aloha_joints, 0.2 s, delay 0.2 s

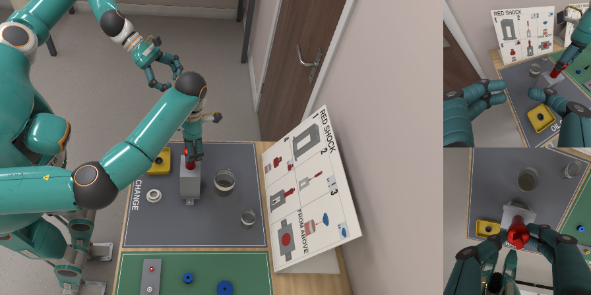R joints 100 26 -66 65 -88 99 -50, 520 0 204, -1 0 -100, 33 -94 0, 28, tips 0 -23 145, 12 23 146, -12 22 146. L joints 71 92 -51 137 -119 49 -35, 467 199 275, 74 -35 -58, -43 -90 0, 31, tips 0 25 130, 12 -23 130, -12 -23 131. Torso joints 487. Base. Camera 543 -592 972, 7 62 -78, 100 -2 7
[1.234, 1.609, -0.897, 2.396, -2.069, 0.852, -0.615, 0.24, 0.000, 0.025, 0.130, 0.012, -0.023, 0.130, -0.012, -0.023, 0.131, 1.745, 0.455, -1.157, 1.126, -1.536, 1.727, -0.870, 0.22, 0.000, -0.023, 0.145, 0.012, 0.023, 0.146, -0.012, 0.022, 0.146, 0.487, 0.000, 0.000, 0.000]

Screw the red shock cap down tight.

[1.234, 1.609, -0.897, 2.396, -2.069, 0.852, -0.615, 0.24, 0.000, 0.025, 0.130, 0.012, -0.023, 0.130, -0.012, -0.024, 0.131, 1.752, 0.457, -1.171, 1.121, -1.524, 1.714, 0.093, 0.11, 0.000, -0.008, 0.140, 0.012, 0.011, 0.143, -0.012, 0.011, 0.143, 0.487, 0.000, 0.000, 0.000]
